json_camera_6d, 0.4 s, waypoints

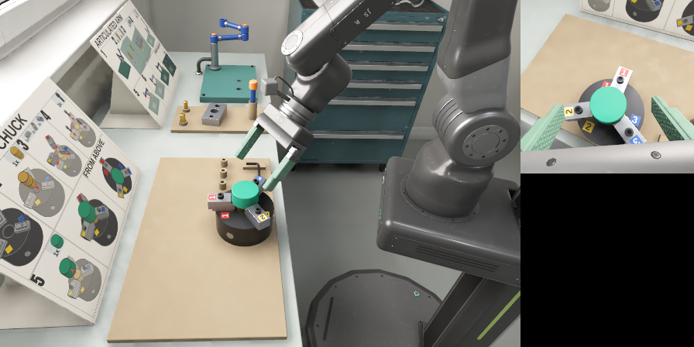R -10 -11 701, -58 78 22, -51 -56 66, 103. Base. Camera 602, 4 -77 -64
{"arm": {"position": [-0.010, -0.011, 0.701], "rotation": [-0.637, -0.271, -0.722, -0.506, -0.559, 0.657], "gripper": 0.103}, "base": [0.000, 0.000, 0.000]}

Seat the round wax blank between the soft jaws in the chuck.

{"arm": {"position": [0.004, -0.054, 0.674], "rotation": [-0.634, -0.268, -0.725, -0.506, -0.566, 0.651], "gripper": 0.110}, "base": [0.000, 0.000, 0.000]}
